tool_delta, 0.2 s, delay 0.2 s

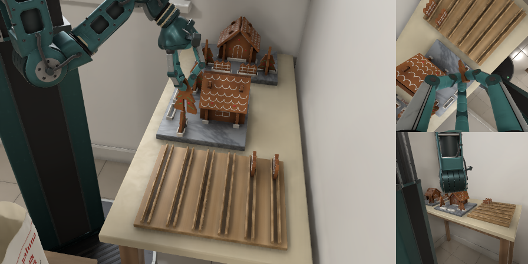R -8 471 793, 20 96 -20, -98 19 -3, 4, tips 0 -8 149, 13 8 152, -6 4 150. Base. Camera 658, 3 62 78, 100 -5 0

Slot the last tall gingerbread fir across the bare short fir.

R462508503506492464496t500510495i480489487m516490488 B500500500
